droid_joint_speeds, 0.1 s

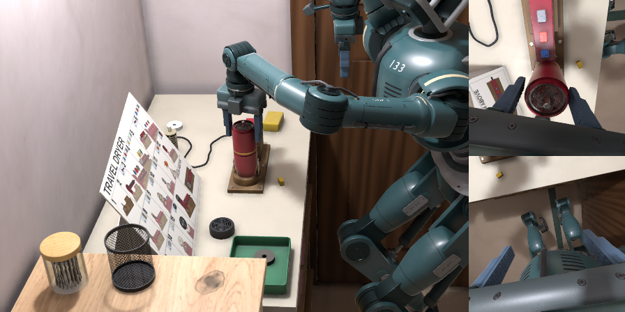R joints 151 24 -99 118 -32 82 94, 229 -37 276, 0 0 -100, -16 -99 0, 110. L joints 107 18 -96 82 -74 91 -56, 491 44 147, 1 -1 -100, -87 49 -1, 67. Torso joints 277. Base. Camera 561 1622 1077, -2 -85 -53, -100 7 -7

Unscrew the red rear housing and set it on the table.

[0.00, 0.00, 0.00, 0.00, 0.00, 0.00, 0.00, 0.00, -0.07, -0.02, 0.13, 0.00, -0.12, 0.13, -1.51, 0.56, 0.000, 0.000, 0.000, 0.00]
